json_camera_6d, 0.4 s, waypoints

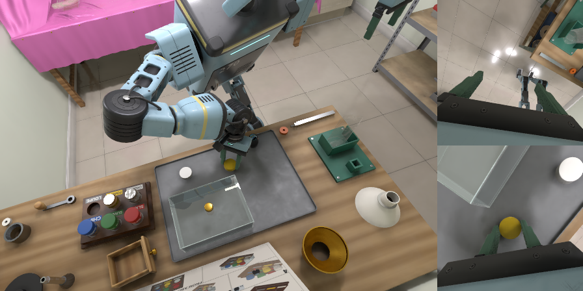R 41 62 826, -6 76 65, -91 -31 28, 44. L 535 -388 769, 7 53 85, -83 50 -24, 110. Base. Camera 769, -8 -53 -85
{"right": {"position": [0.041, 0.062, 0.826], "rotation": [-0.409, 0.578, -0.706, -0.910, -0.308, 0.276], "gripper": 0.044}, "left": {"position": [0.535, -0.388, 0.769], "rotation": [0.550, 0.687, -0.474, -0.832, 0.502, -0.237], "gripper": 0.110}, "base": [0.000, 0.000, 0.000]}

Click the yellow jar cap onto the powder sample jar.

{"right": {"position": [-0.017, 0.058, 0.783], "rotation": [-0.410, 0.574, -0.709, -0.910, -0.308, 0.277], "gripper": 0.030}, "left": {"position": [0.535, -0.389, 0.769], "rotation": [0.550, 0.687, -0.474, -0.832, 0.502, -0.238], "gripper": 0.110}, "base": [0.000, 0.000, 0.000]}
